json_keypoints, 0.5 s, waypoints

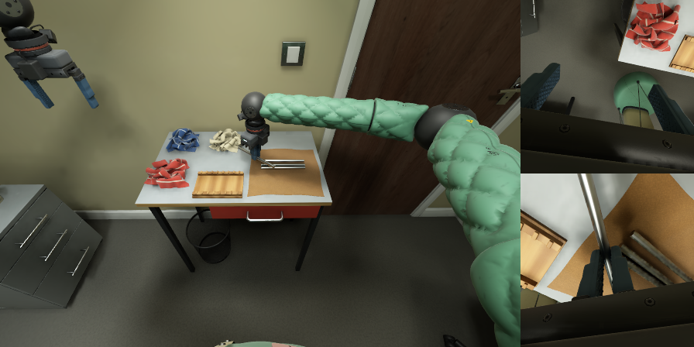R 769 20 864, 0 0 -100, 78 -62 0, 11. L 668 504 1138, 0 0 -100, 0 -100 0, 110. Base. Head 0 46. Camera 144 5 1418, 69 0 -72, 0 -100 0
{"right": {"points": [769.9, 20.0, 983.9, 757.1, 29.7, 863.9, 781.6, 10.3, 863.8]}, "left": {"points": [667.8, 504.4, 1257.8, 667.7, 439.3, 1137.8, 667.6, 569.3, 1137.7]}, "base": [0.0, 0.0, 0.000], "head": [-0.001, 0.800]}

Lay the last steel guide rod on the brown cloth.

{"right": {"points": [803.7, -48.5, 982.7, 794.3, -45.1, 862.7, 813.5, -52.2, 862.8]}, "left": {"points": [667.9, 504.0, 1257.6, 667.7, 439.0, 1137.6, 667.7, 569.0, 1137.6]}, "base": [0.0, 0.2, 0.000]}
